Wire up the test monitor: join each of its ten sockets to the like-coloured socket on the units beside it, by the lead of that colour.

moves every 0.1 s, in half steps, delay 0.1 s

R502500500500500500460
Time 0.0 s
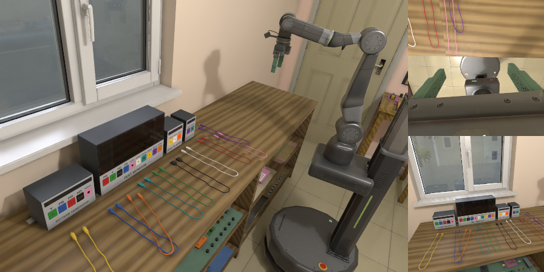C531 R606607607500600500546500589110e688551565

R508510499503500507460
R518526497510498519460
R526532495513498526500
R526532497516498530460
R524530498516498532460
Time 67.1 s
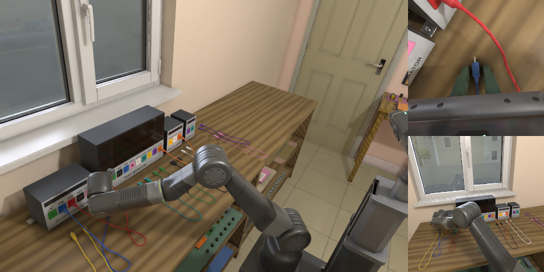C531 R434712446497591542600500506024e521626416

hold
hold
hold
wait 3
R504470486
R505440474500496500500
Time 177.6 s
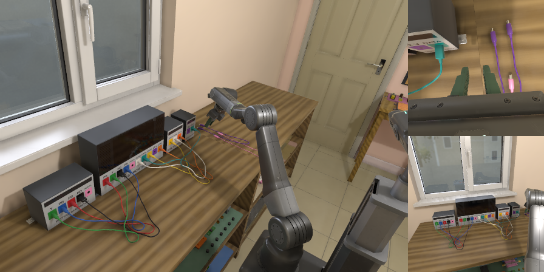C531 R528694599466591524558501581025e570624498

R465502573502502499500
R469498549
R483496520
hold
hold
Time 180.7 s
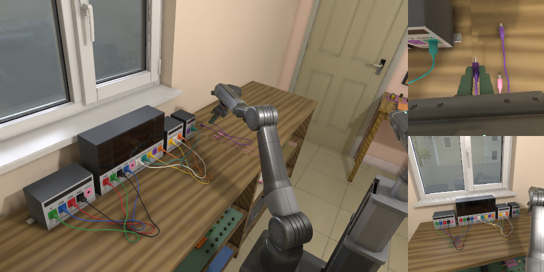C531 R531691601464591522552500585011e572623497

R438498418500504500500
R439500422500504500500
R445510441
R450522465498502501500
R458534492
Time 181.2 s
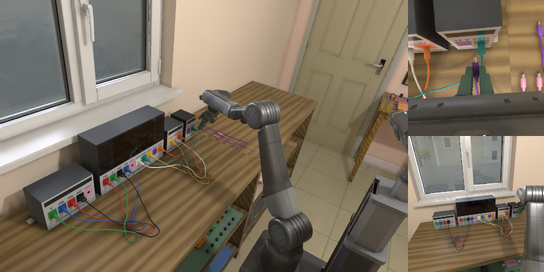C531 R516690582465590524555500583011e567613483

R469538507
R481526508
hold
hold
hold
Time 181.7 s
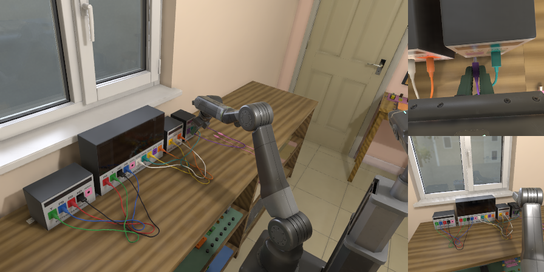C531 R508698581465591523556501583011e563617485

R496498501
R491498505
R488498508
R488498508
hold
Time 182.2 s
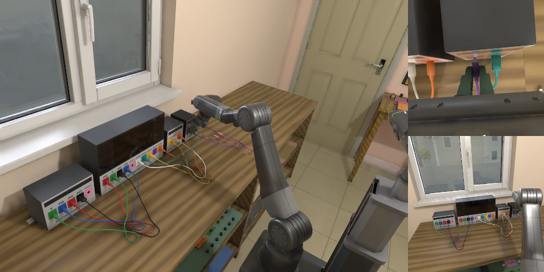C531 R506698582465591523556501583011e562618487

R494498502
hold
hold
R491498505
R487498506
R486498508
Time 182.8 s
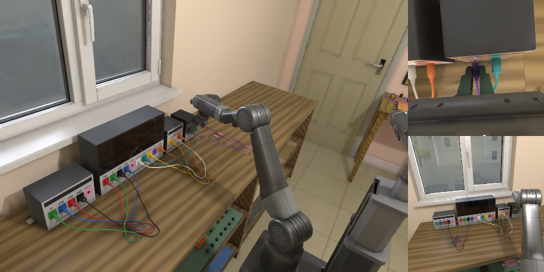C531 R506698583465591523556501583011e561619487

R486498508
hold
hold
R486498508
R484498509
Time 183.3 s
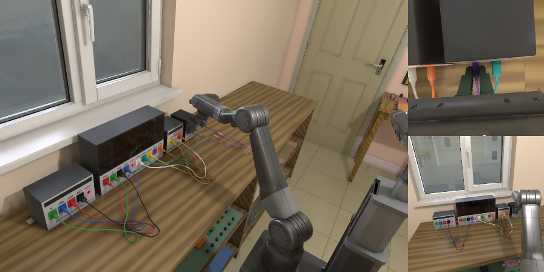C531 R505698583466591522556501583011e560620488

hold
hold
R494498502
R503498497
R505498494
hold
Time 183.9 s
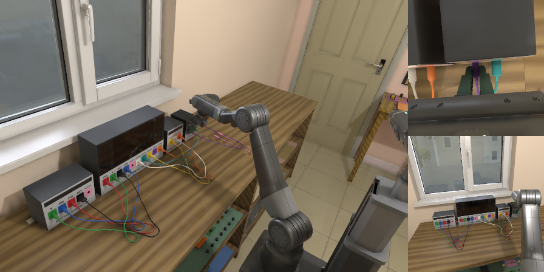C531 R505698583466591523556501583011e560619488

hold
R503498495500500500511
hold
hold
hold
R505492494
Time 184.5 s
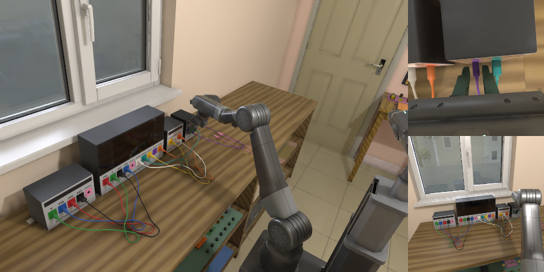C531 R505698583465591524556500583021e561619487

R515472487
R529450479
R550444464
R567454453
R569464452
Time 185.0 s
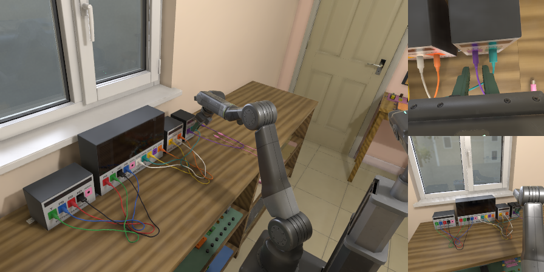C531 R510691580465591524556500583022e566612481

R559474459
R534488475
R512496490
hold
R499498498
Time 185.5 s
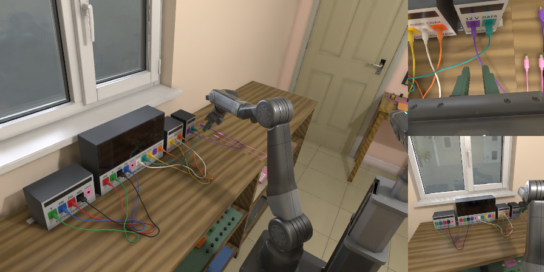C531 R523685571465590524556500583022e574604473

B501499500
B504491500
B509478500
B513468500
B512469500
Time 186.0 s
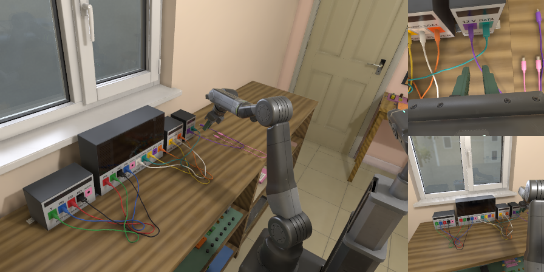C531 R523684573465591524556500583022e575605477

B507481500
hold
hold
hold
hold
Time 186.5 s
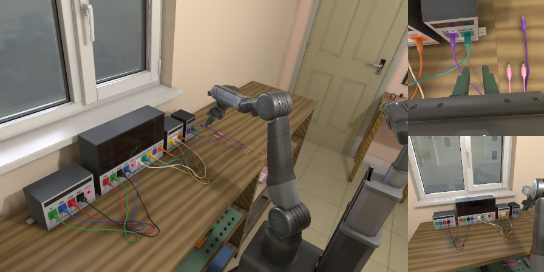C531 R526685584465591523556500583022e577604486

hold
hold
hold
R511506524500500500503
R520514553500498500500
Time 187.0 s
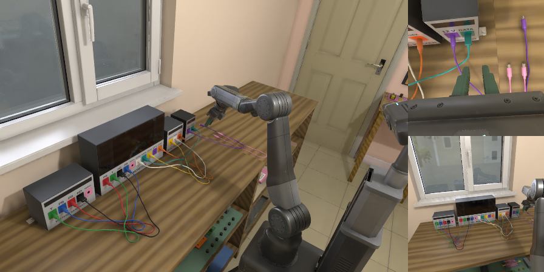C531 R526685585465591523556500583022e577605486

R522520575
R521520584502496499500
R510522589502496499500
R498520590500496500500
R485516590501496502500
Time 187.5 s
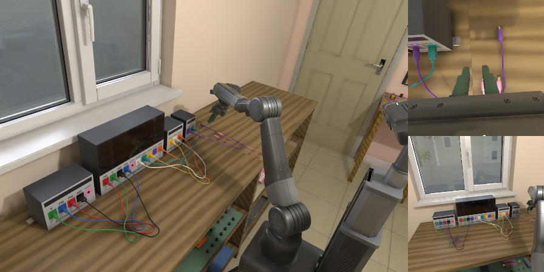C531 R531690604465591522554500584022e575616503

R478514588502496501500
R475512576
R479510563
R489502534
R497498509
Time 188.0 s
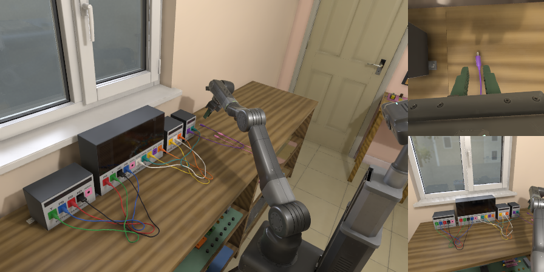C531 R525695628464591521551500586025e568640523

R499494498
hold
hold
hold
hold
R503496495
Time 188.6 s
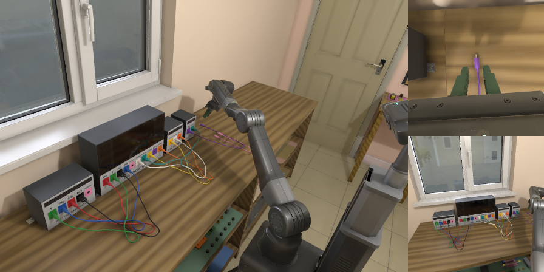C531 R525695628464591522551500586025e568642524

hold
hold
R499498498
hold
R505508496500498500500
R512524492500496500500
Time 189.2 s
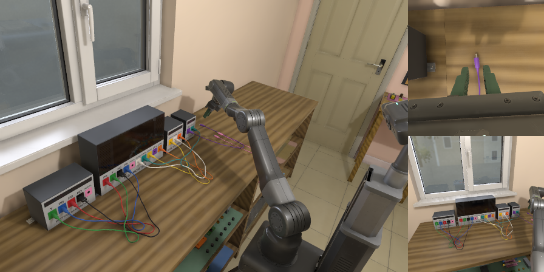C531 R525695628464591522551500586025e568642524

R507542496500496500500
R489560505500494500500
R476566511
R478554509500498500500
R487530504
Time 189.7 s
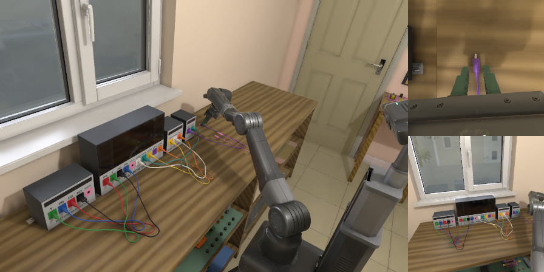C531 R523710629463591520548500588025e567646527

hold
R499502498
R499498498500500500476
hold
hold
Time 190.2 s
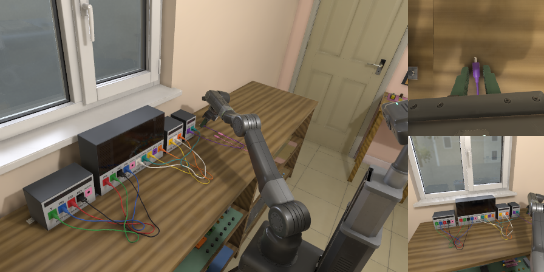C531 R522712630463591520548500588025e566649528

hold
hold
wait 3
R521478485
R542456473
R558434462
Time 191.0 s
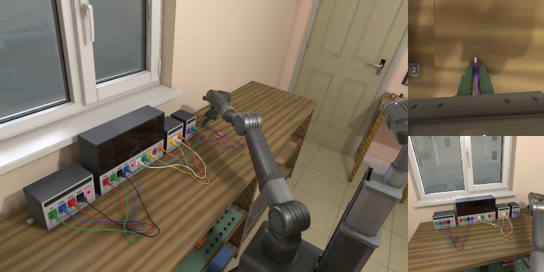C531 R525710628463591520547500588011e567647527

R563432458
R560430451
R554436442499502498500
R531450428
R505468413500502500500
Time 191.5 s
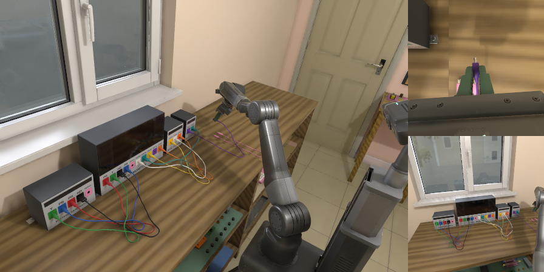C531 R539694617463591520548500588011e577625514

R485482402500502500500
R476492399
R470496398500502500500
R468496399
R465496398498502501500
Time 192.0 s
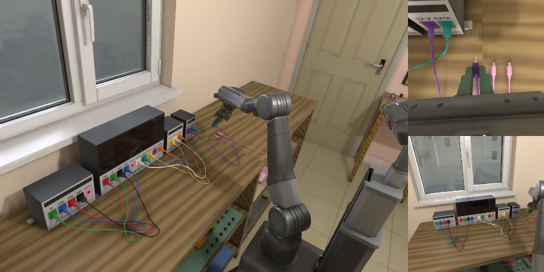C531 R534690589463590522550500586011e579608493

R462498401498502499500
R457498404499502498500
R449496407500502500500
R444496410
R441498413500502500500
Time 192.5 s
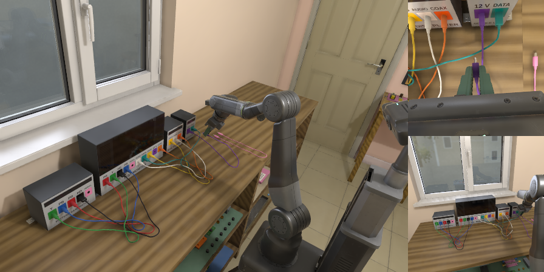C531 R522689563464591522552500585011e580599475

R436500417
R430498421500502500500
R426498426498502501500
R421500432499502502500
R420500434501502502500
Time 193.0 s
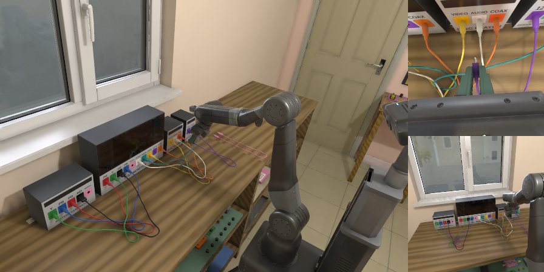C531 R503689542465591523554500584011e577596464

R418500435500502500500
R418500435
R419502439
R425512451
R433522470501502502500
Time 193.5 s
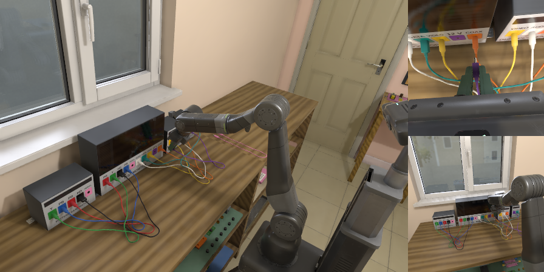C531 R481690525465591523555500584011e568598459

R448536493
R463540509
R482526510
R497506503
hold
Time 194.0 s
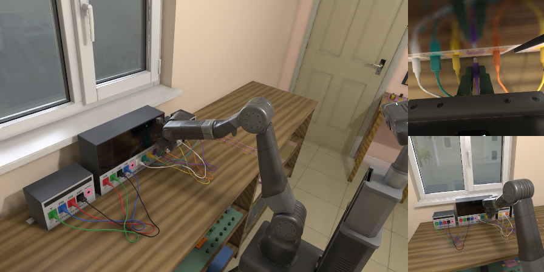C531 R470698525465591524556500583011e557603461

hold
hold
hold
R502498501
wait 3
R497500503
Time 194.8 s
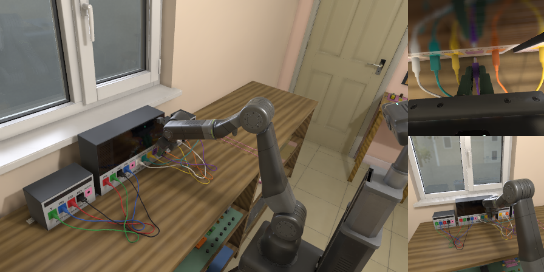C531 R470698525465591524556500583011e557603461

R490500507
R488500510
R488498510
hold
R495498504
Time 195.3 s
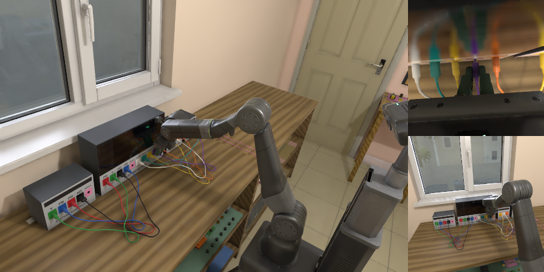C531 R468698526465591523556500583011e555605463

hold
hold
R493500506
R490500507
R488500510
R486500510
